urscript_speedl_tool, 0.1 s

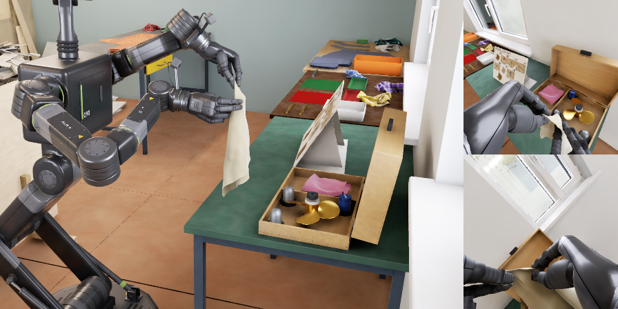R 22 402 1443, 88 17 43, 44 0 -90, 0, tips 16 37 126, 25 51 126, 9 53 127, -10 43 56, -22 41 51. L 16 351 1487, 33 87 -37, -75 0 -66, 0, tips 15 -42 125, 24 -50 126, 8 -49 126, -10 -43 56, -22 -42 51. Base. Camera 1556, 1 36 93, 100 -2 0

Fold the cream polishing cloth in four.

speedl(in_tool([0.000, 0.000, 0.000, 0.00, 0.00, 0.00]), a=5) # right
rq_move(255) # right
set_thumb([0.000, 0.000, 0.000]) # right
set_index([0.000, 0.000, 0.000]) # right
set_middle([0.000, 0.000, 0.000]) # right
set_ring([0.000, 0.000, 0.000]) # right
set_little([0.000, 0.000, 0.000]) # right
speedl(in_tool([0.000, 0.000, 0.000, 0.00, 0.00, 0.00]), a=5) # left
rq_move(255) # left
set_thumb([0.000, 0.000, 0.000]) # left
set_index([0.000, 0.000, 0.000]) # left
set_middle([0.000, 0.000, 0.000]) # left
set_ring([0.000, 0.000, 0.000]) # left
set_little([0.000, 0.000, 0.000]) # left
set_base([0.000, 0.000, 0.00])
